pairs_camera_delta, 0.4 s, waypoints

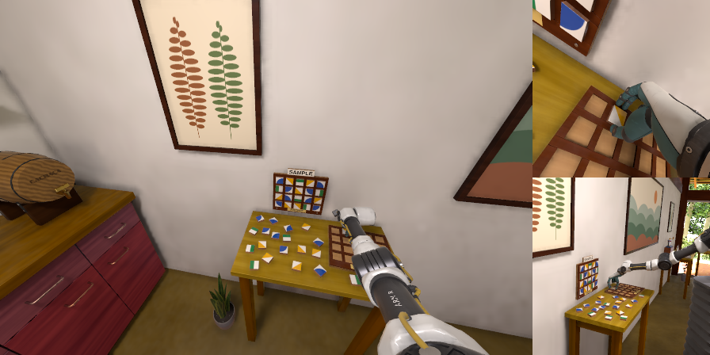R 407 268 904, 0 86 52, 27 -50 82, 40, tips 15 19 124, 24 75 126, 6 75 125, -10 40 61, -22 40 55. Base. Camera 730, 0 -86 -52

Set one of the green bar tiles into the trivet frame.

position x=-12 y=-16 z=-21 rotation rx=+0.2 ry=+7.5 rz=+4.4 grip=+5 thumb thumb_x=+0 thumb_y=-3 thumb_z=+0 index index_x=+0 index_y=+2 index_z=+0 middle middle_x=+0 middle_y=+2 middle_z=+0 ring ring_x=+0 ring_y=+0 ring_z=+2 little little_x=+1 little_y=+0 little_z=+3 | base forward=+0 left=+0 turn_left=+0.0
